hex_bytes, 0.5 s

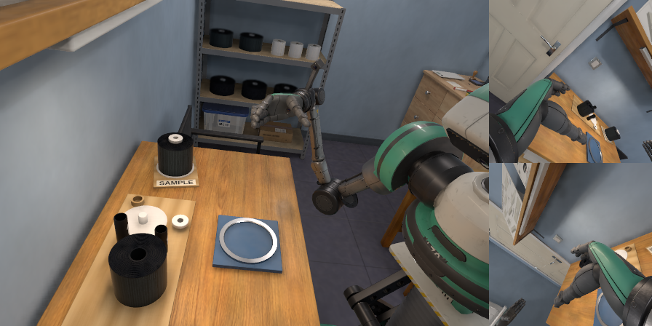R 128 314 665, -1 5 -100, -100 -7 1, 96, tips 15 -12 123, 21 106 124, 4 106 125, -13 107 122, -28 104 102. L 241 372 66, -48 11 87, 87 -10 49, 96, tips 15 12 123, 21 -106 124, 4 -106 125, -13 -107 122, -28 -104 102. Base. Camera 639, 7 56 83, 99 -12 0

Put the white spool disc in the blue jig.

8017FF804800800800000800800800800800800800800800800800800800800800800800800800800800000800800800800800800800800800800800800800800800838A137FA
